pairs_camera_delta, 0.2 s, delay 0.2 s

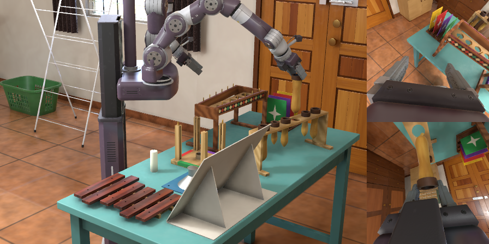R 473 -198 2334, 56 56 61, -58 -26 77, 49. L 79 -263 2836, 76 64 15, -5 28 -96, 94. Base. Camera 926, 0 -95 -32

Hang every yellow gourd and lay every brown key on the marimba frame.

R: position x=-50 y=-58 z=+45 rotation rx=-0.1 ry=-4.9 rz=-1.5 grip=-9 | L: position x=+0 y=+0 z=+0 rotation rx=+0.0 ry=+0.0 rz=-0.1
